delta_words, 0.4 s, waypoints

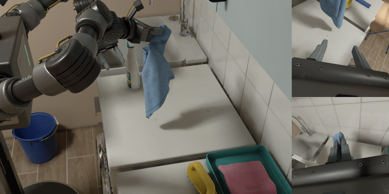R 25 568 1121, 72 38 58, 63 0 -78, 7. L -146 771 1242, 50 58 -65, -79 0 -61, 64. Base. Camera 995, -2 61 80, 100 3 0

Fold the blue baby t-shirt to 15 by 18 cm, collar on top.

R left 1 down 1 away 6 tipaway 0 open 1 L left 1 away 4 ccw 1 B500500500
